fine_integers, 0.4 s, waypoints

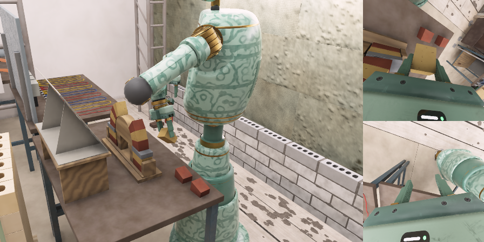R 296 -332 181, -1 0 -100, -96 27 1, 59. L 177 231 199, -30 24 -92, -78 50 38, 50. Base. Camera -108 1388 800, 17 -90 -41, -98 -20 2
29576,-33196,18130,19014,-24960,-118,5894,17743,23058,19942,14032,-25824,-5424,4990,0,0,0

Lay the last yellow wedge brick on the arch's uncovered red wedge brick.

29587,-33203,18123,19016,-24962,-128,5894,23386,16806,25121,21718,-21861,-4476,4286,-2,6,-4
